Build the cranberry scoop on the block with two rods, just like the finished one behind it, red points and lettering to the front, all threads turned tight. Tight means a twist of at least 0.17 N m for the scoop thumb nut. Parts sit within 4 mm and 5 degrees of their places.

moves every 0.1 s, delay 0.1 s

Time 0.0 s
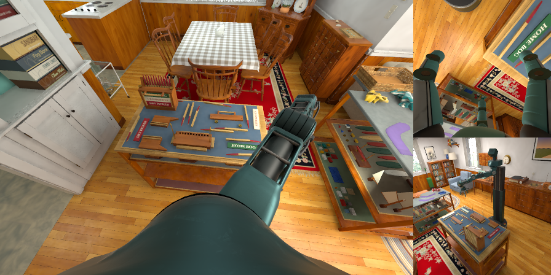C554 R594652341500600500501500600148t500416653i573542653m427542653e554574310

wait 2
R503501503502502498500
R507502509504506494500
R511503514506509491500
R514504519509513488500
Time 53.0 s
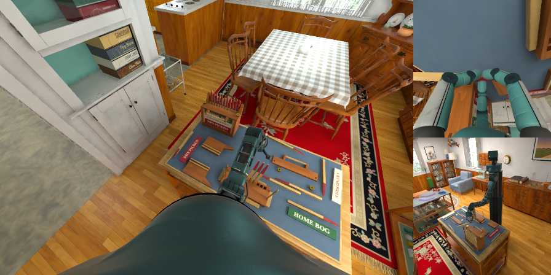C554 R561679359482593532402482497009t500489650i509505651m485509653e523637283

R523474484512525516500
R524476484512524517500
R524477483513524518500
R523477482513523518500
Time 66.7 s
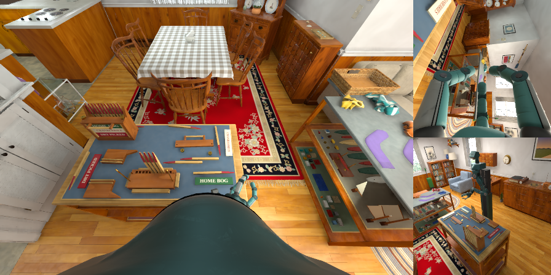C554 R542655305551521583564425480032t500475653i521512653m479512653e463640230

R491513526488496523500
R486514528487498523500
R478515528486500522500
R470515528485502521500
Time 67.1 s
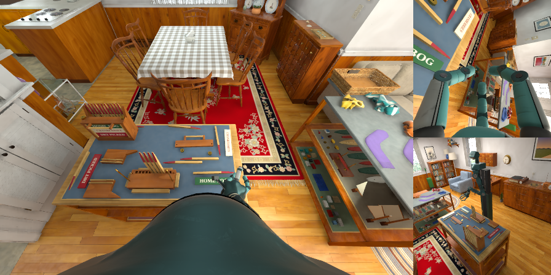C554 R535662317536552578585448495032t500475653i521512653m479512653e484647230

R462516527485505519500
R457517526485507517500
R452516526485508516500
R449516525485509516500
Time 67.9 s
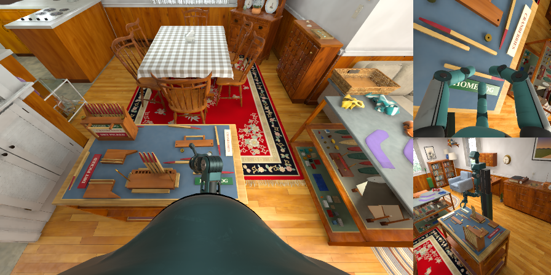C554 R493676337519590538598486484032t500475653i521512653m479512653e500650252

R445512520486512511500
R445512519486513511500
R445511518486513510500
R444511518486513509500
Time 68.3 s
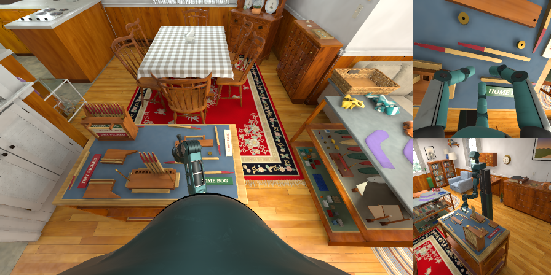C554 R469681345511598515594495468032t500475653i521512653m479512653e494646270

R446511517487513508500
R450512514488513508500
R465516509492510506500
R481521505496505504500
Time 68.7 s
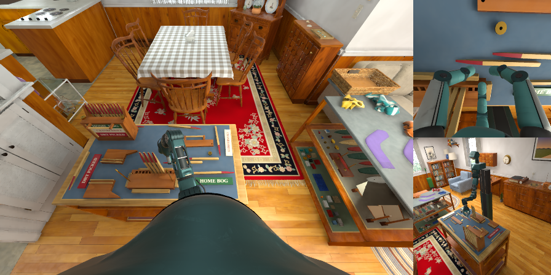C554 R448687350502600496588496452032t500475653i521512653m479512653e486640282

R493519502499502502500
R499513501500501501500
R501507500
R501503500
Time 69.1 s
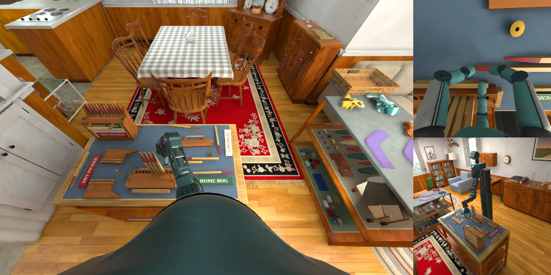C554 R446693351500600495587497450032t500475653i521512653m479512653e485639283

hold
hold
hold
R501507501
R501515501
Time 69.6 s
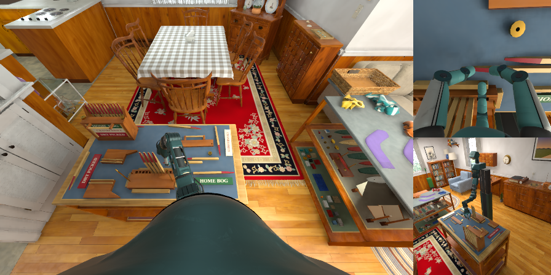C554 R446693351500600495587497450032t500475653i521512653m479512653e485639283

R500518501
R500516501
R500509500
R500503500
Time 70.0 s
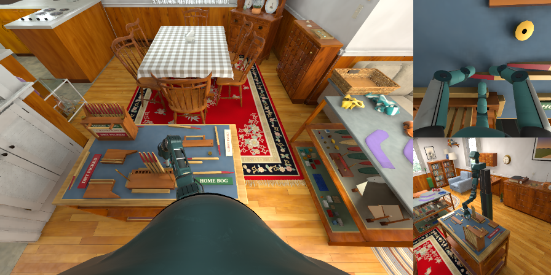C554 R446700351500600495587497450032t500476653i521512653m479512653e485639284

hold
Rt500503500i497498500m502499500
Rt500505500i495497500m504497500
Rt500506500
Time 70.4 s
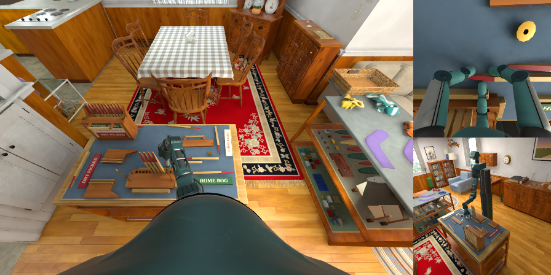C554 R446700351500600495587498450031t500477653i520512653m479512653e485639284

Rt500506500i495497500m504497500
Rt500506500i495497500m505497500
Rt500506500i494497500
Rt500506500i494496499m505497500
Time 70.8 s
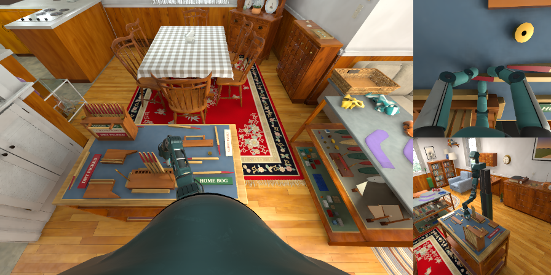C554 R446700352500600496587498450019t500484653i517510653m484509653e485639284

Rt500500499i493496499m500500499
Ri493496499m500500499
Ri494496499
Ri493496499
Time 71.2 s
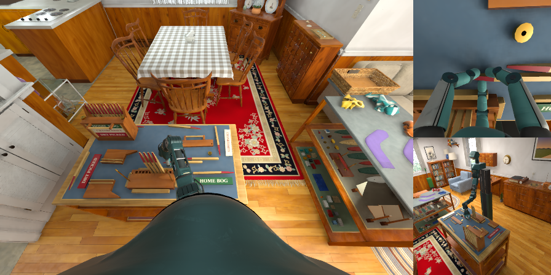C554 R446700352501600496587497450016t500485652i513508654m484509653e485639284

hold
Ri492496498
Ri492495498
Rt500501500i494496497m503498499
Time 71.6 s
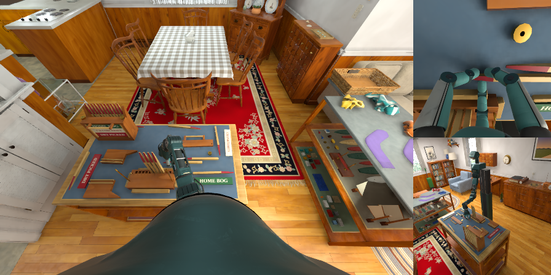C554 R446700352501600496587498450015t500485652i511506654m483510653e485639284

Rt500504498i491495494m508496496
Rt500507497i488493492m512493494
Rt500507496i488493492m513493493
Rm512493494
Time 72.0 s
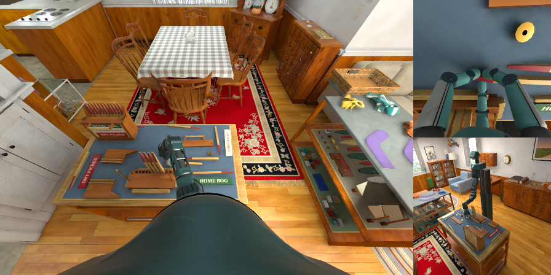C554 R446700351500600495587497450009t500489651i508504652m484509652e485639284

Rt500504498
Ri490494494
hold
hold
R499492499500499500500
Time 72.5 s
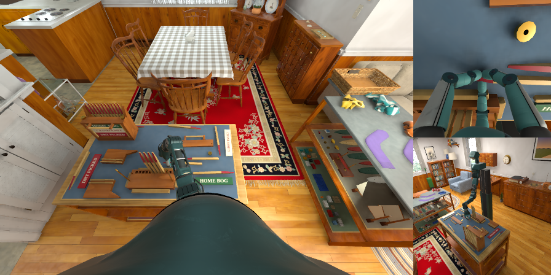C554 R446700351500600495587497450008t500490650i507504652m484509652e485639284

R499482500500498499500
R500475504502492494500
R500473507503486489500
R500474510505481485500
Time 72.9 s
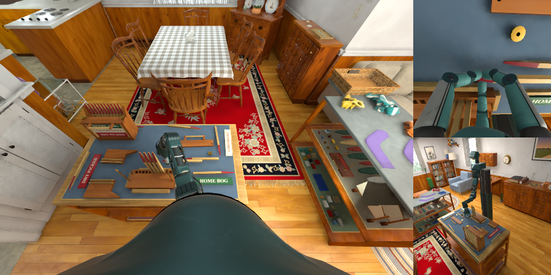C554 R446691352509600498592491461008t500490650i507504651m484509653e483637286

R500477511505477482500
R500478512505475480500
R499478512505475480500
R499477511505475480500
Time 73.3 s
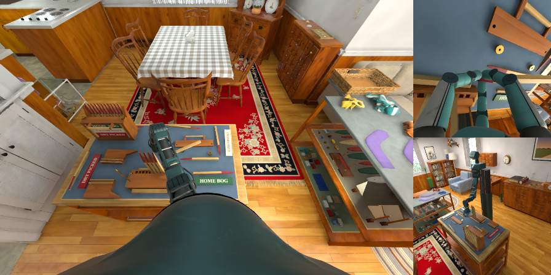C554 R447681358534593514594466493008t500490649i507504651m484509653e475632291

R500477511505476480500
R500477512504476480500
R499477512504476480500
R498476512504476480500
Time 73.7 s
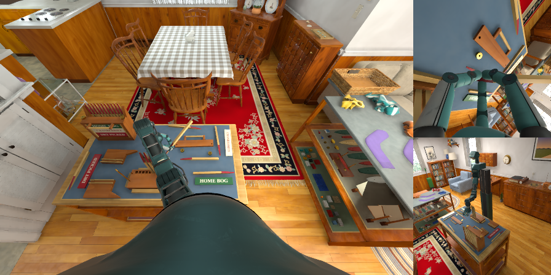C554 R447671364551578536577440522008t500490650i507504651m484509653e468627293

R498476511503476479500
R498476511503476479500
R498476512503477479500
R497476512503477478500
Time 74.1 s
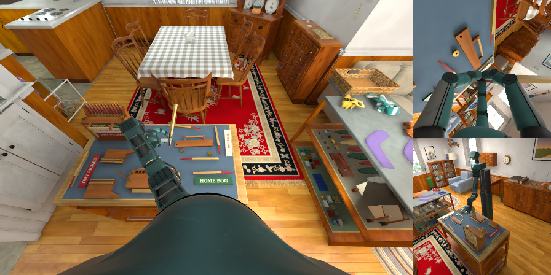C554 R447660369555559559543419541007t500490649i507504651m484509653e462625292

R497476511503477477500
R496476510502478477500
R495475509502478477500
R494474509502478477500
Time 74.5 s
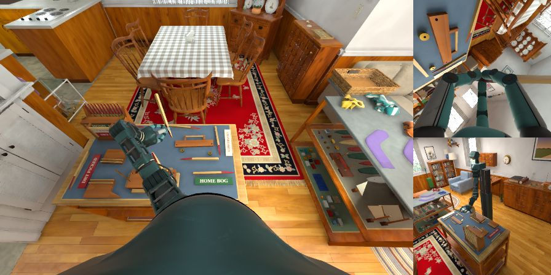C554 R445648375548538579498411545007t500490649i507504651m484509653e460625289

R494474508501479476500
R493472506500480475500
R493471504499481475500
R491470501498482474500
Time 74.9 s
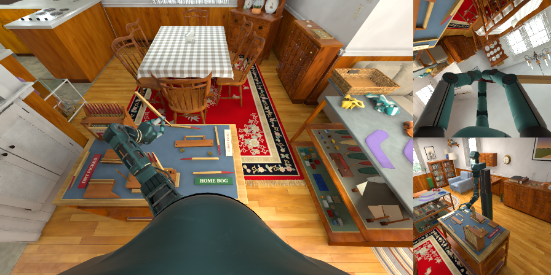C554 R441636378533523591454420537007t500491649i507504651m484509653e459627286

R490470498497483473500
R489469495496484473500
R487470491495486472500
R485473485495488471500
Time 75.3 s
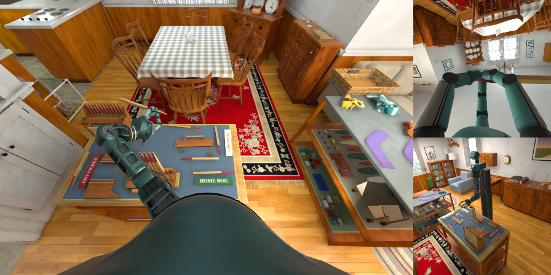C554 R436622376519519596418448526007t500491649i507504651m484509653e456627284

R483478480495490470500
R482487473496491469500
R480495468497492469500
R479503464499493469500
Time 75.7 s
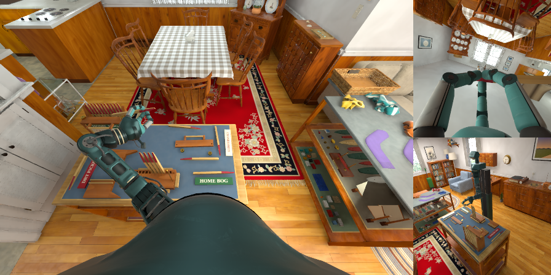C554 R428616365513518597401492515007t500491649i507504651m484509653e453629276

R479510462501493469500
R480515461502493469500
R481518462503493469500
R483520463503493469500
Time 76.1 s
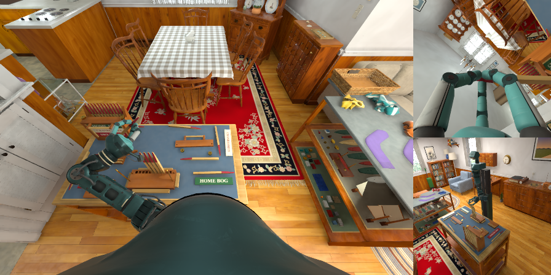C554 R419621348510511599408538505007t500491649i507504651m484509653e456635265

R486521463503493470500
R489522465503492470500
R493523467504492470500
R498525471504493470500
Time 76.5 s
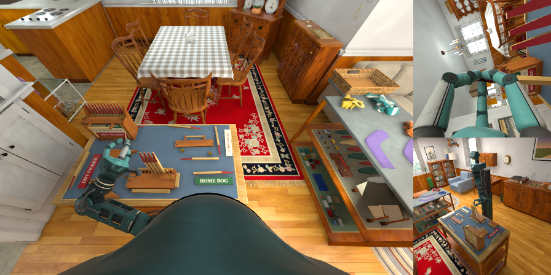C554 R414631333502503600434575499007t500491649i507504651m484509653e464642255

R503526477504493472500
R509525491503495481500
R514524503501498491500
R513518507500499497500
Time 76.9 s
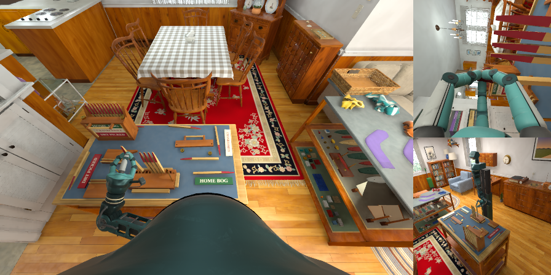C554 R417641328495500600459591498007t500491649i507504651m484509653e474646252

R508511506
hold
R501501501
hold
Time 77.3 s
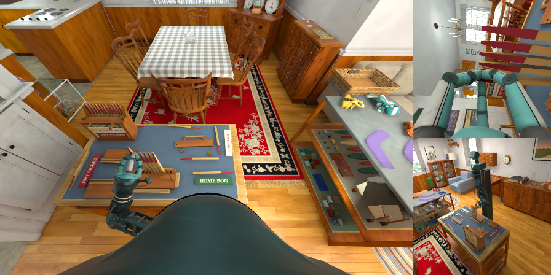C554 R419644329495500600459591498007t500491649i507504651m484509653e476647252

hold
R501505500500499498500
R501510500500497497500
R501508500
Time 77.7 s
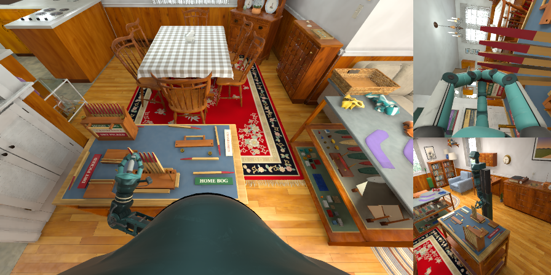C554 R419647329493500600462592497007t500491649i507504651m484509653e478647251

hold
hold
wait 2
R500502500
R501505500
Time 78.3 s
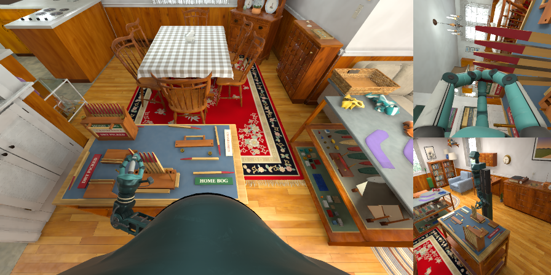C554 R419647329492500600462592497007t500491649i507504651m484509653e478647251

R501506500499500501500
R502507500
R503509500500500501500
R504510500500500502500
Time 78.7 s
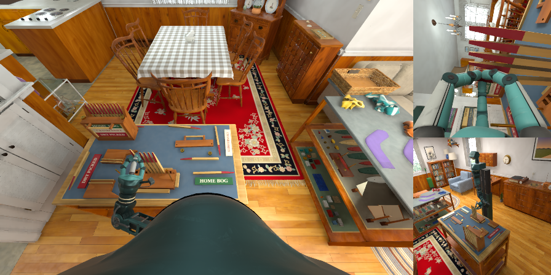C554 R420650329492501600461592496007t500491649i507504651m484509653e478647252

R504510500500500503500
R504510500
R502506500500500501500
hold
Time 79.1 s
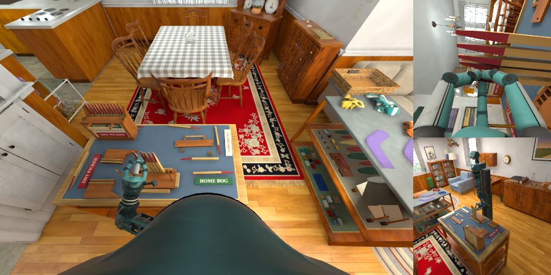C554 R421655329492500600458591497007t500491649i507504651m484509653e477647252

hold
R499501500t500502499
Rt500499501i496497497m509495496
R498500500t500492502i505503500m502499498
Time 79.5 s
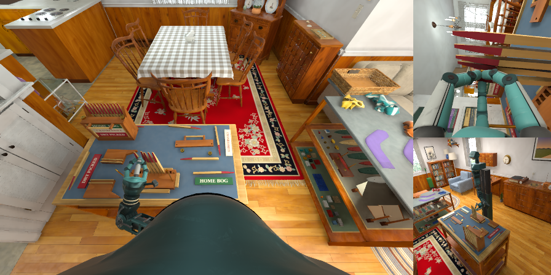C554 R421655329492500600458591497007t500491649i507504651m484509653e477647252

R498499498t500488503i511507501m498501500
R500497490t500489502i512507501m497501500
R504494483499501500500t500496501m499500500
R513490479495503500500t500496500i508505501m496502500
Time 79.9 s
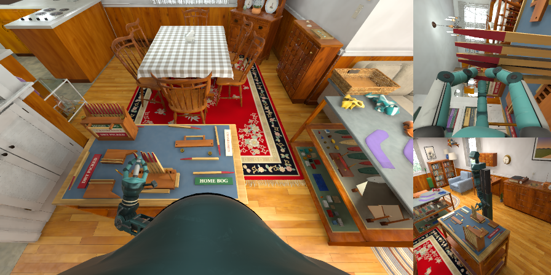C554 R421654326492500600458591496024t500479652i516509652m482510652e478647250

R524485480490504499500i505503500
R535481487485506499500i502501500
R543478496481507498500
R550481505477507498500
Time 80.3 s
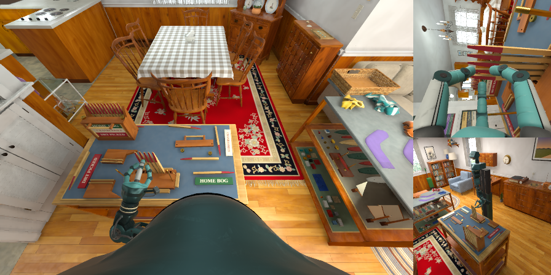C554 R433648320499518598458589483032t500476652i522513652m479512652e492650246

R555486513474507498500
R554497523474507497500
R550508531475507497500
R547518536476506499500
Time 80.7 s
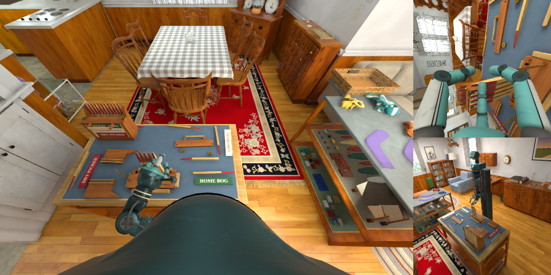C554 R456646326509554584459579454033t500476652i522512652m479512652e499650245

R544523538477505500500
R542526539479504500500
R542527539480503500500
R542528539480502501500
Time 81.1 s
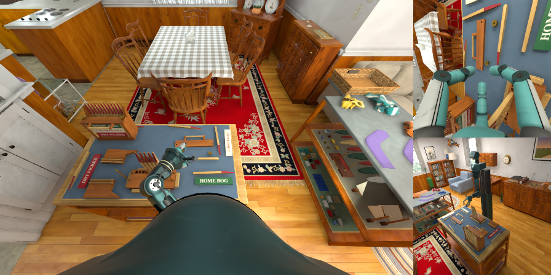C554 R475656342514579560456559433033t500476652i522512652m479512652e496650250

R543529538481502502500
R545529537482501502500
R546529536482499503500
R547528536482498504500
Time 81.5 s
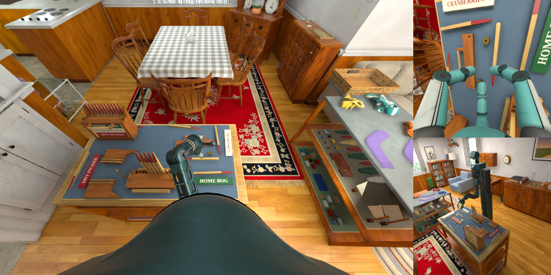C554 R493669357512593535454537419033t500476652i522512652m479512652e495647266

R548528535482498504500
R549527532483497505500
R548527529483497505500
R537527521488498504500
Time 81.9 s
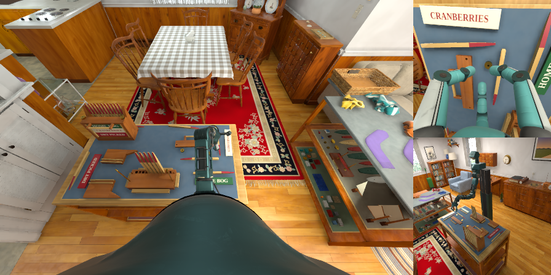C554 R513681370504599510456510411033t500476652i522512652m479512652e502639287

R523527512493499503500
R511523504497499501500
R504515500
R500508499500500500500
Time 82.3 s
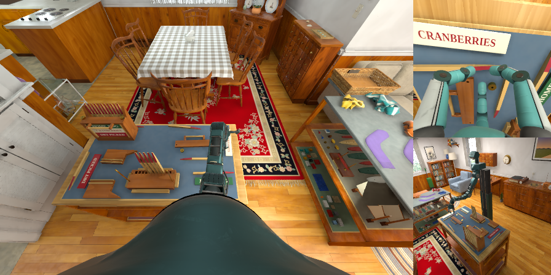C554 R521692374500600500458500409033t500476652i522512652m479512652e506635293

hold
hold
hold
hold
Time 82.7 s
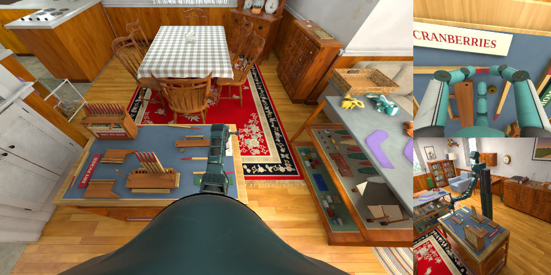C554 R521693374500600500458500409033t500476652i522512652m479512652e506635293

R500500500
R500501500
R500506501
R500513501
R500517501
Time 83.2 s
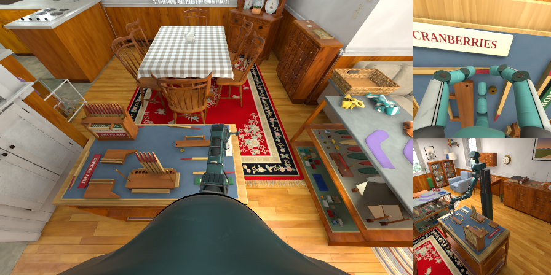C554 R521695375500600500458500409033t500476652i522512652m479512652e506635293

R500517501
R500511500
R500504500501500500500
hold
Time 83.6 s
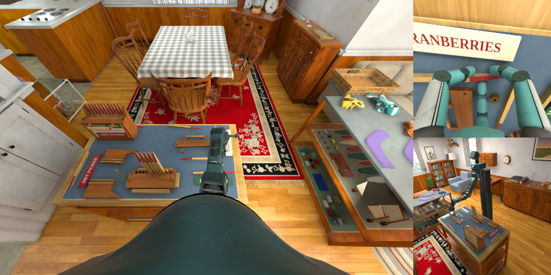C554 R521700375500600500458500409032t500476652i522512652m479512652e506634294

Rt500501500i499499500m501499500
Rt500504500i496498500m504498500
hold
Rt500504500
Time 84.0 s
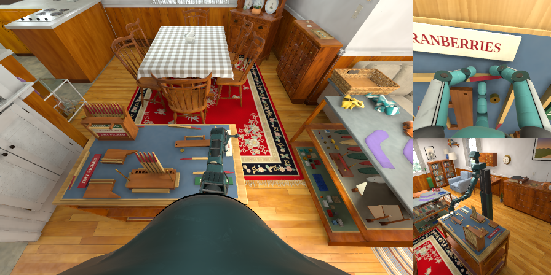C554 R522700375500600500458500409028t500479652i521512653m481511652e506634294

Rt500504500i495497500m504498500
Rt500504500m504498500
Rt500504500i495497500m504498500
Rt500504500i494497499m504497500
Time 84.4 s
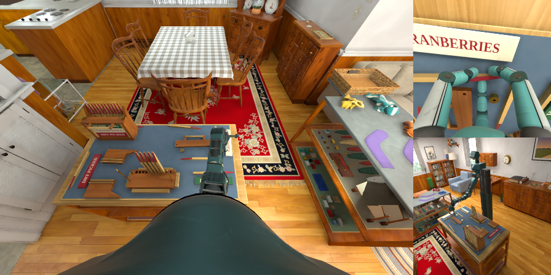C554 R522700375500600500458500409021t500483652i519511653m485509653e506634294

R499503501t500505500m501500500
Rt500505500i494496499
Rt500499500i495497500
Ri496498500
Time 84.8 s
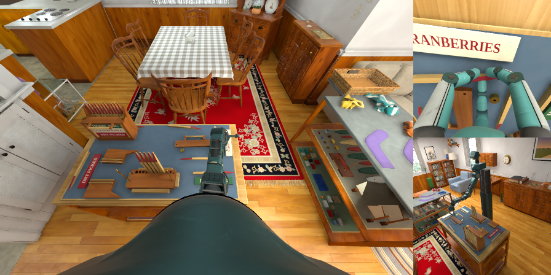C554 R522700375500600500458500409015t500486653i514508653m485509653e506634294

Ri495497500
Rt500506498i497498498m504497498
Rt500509497i492496496m509495496
Rt500511495i489494493m513493493
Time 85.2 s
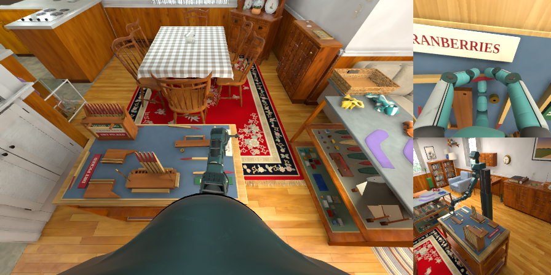C554 R521700375500600500458500409012t500488652i511506652m485509652e506635294

Rt500508496m512493494
hold
Ri493497496
Ri493496496
hold
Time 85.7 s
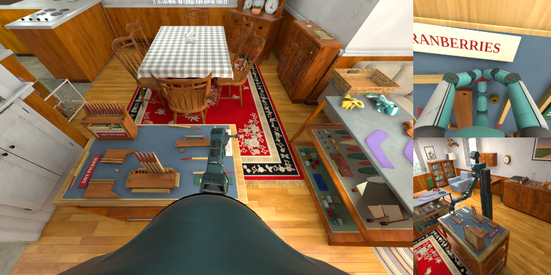C554 R522700375500600500458500409009t500490651i509505650m485509652e506635294

hold
R499494501500501500500
R497484501500502501500
R488477500502506506500
R477475498504511512500
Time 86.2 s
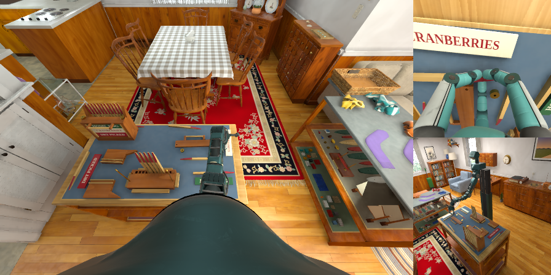C554 R519695375496600502454500411008t500491651i508505650m484509653e506635292

R466476496506516517500
R458478496507520522500
R456479496507521524500
R455478496507521524500
